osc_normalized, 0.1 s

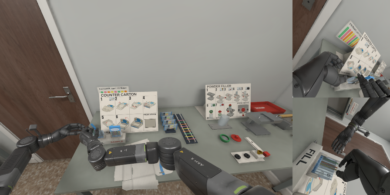R 535 227 950, 97 -12 -20, 14 98 11, 4, tips 15 32 125, 16 58 126, 7 44 71, -10 41 63, -22 40 56. L 566 317 931, -7 -98 -18, -99 5 14, 30, tips 15 -24 125, 21 -69 126, 4 -69 125, -12 -70 122, -27 -72 109. Base. Camera 90 -12 1439, 83 -15 -54, -18 -98 1

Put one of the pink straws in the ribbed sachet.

[0.000, 0.000, 0.000, 0.000, 0.000, 0.000, 0.96, 0.000, 0.000, 0.000, 0.000, 0.000, 0.000, 0.000, 0.000, 0.000, 0.000, 0.000, 0.000, 0.000, 0.000, 0.000, 0.000, 0.000, 0.000, 0.000, 0.000, 0.000, 0.39, 0.000, 0.000, 0.000, 0.000, 0.000, 0.000, 0.000, 0.000, 0.000, 0.000, 0.000, 0.000, 0.000, 0.000, 0.000, 0.000, 0.000, 0.000]
